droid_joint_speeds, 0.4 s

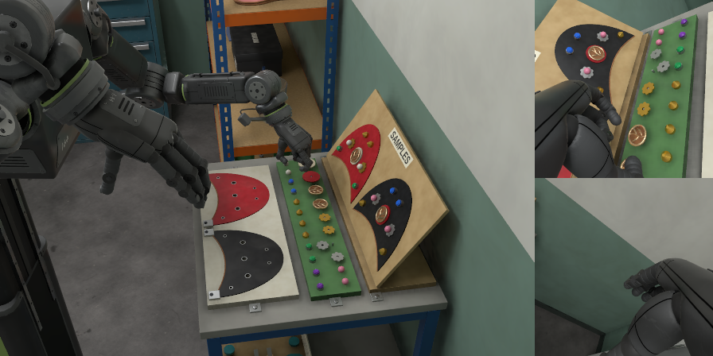R joints 37 122 -8 118 116 -70 20, 365 -389 546, 0 0 -100, 100 0 0, 81, tips 13 -10 103, 18 89 104, 3 90 105, -11 90 102, -24 88 86. L joints 11 36 -13 100 51 -66 -21, 502 253 104, 0 0 -100, -81 59 0, 23, tips 13 -15 91, 13 -64 91, 5 -36 62, -8 -34 55, -18 -33 49. Torso joints 904. Base. Camera 517 -872 923, -5 80 -60, 100 5 -2

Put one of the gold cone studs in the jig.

[0.00, 0.00, 0.00, 0.00, 0.00, 0.00, 0.00, 0.00, 0.000, 0.000, 0.000, 0.000, 0.000, 0.000, 0.000, 0.000, 0.000, 0.000, 0.000, 0.000, 0.000, 0.000, 0.000, 0.04, -0.09, -0.10, -0.33, 0.05, 0.21, -0.31, 0.82, 0.002, -0.013, -0.003, 0.002, 0.012, -0.001, 0.002, 0.000, -0.001, 0.000, 0.000, 0.000, 0.000, -0.003, 0.001, 0.000, 0.000, 0.000, 0.000]
